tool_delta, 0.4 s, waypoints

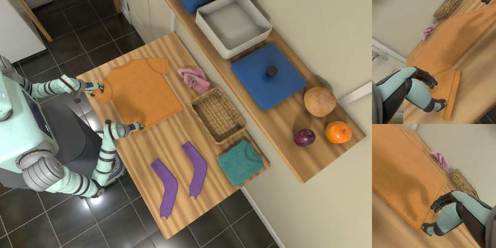R -182 1186 346, 1 100 0, 85 0 53, 36, tips 13 16 104, 18 63 105, 4 65 105. L -409 1185 559, 0 100 0, -85 0 -53, 36, tips 13 -15 104, 18 -63 105, 4 -65 105. Base. Camera 1221, 7 95 31, 100 -8 0

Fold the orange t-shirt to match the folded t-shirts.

R500499498500501501501t500499500i500501500m500499500 L499501499500500500499t500500500i500499500m500501500 B500500500
